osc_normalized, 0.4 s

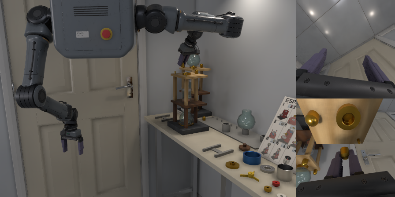R 462 -396 1189, 39 31 -87, -62 78 0, 20. L 200 215 746, 0 0 -100, 34 94 0, 94. Base. Camera -1199 -258 1357, 97 4 -22, 3 -100 -2

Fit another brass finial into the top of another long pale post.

[-0.076, 0.241, -0.077, -0.008, -0.001, 0.027, 1.00, 0.000, 0.000, 0.000, 0.000, 0.000, 0.000, -1.00, 0.000, 0.000, 0.000]
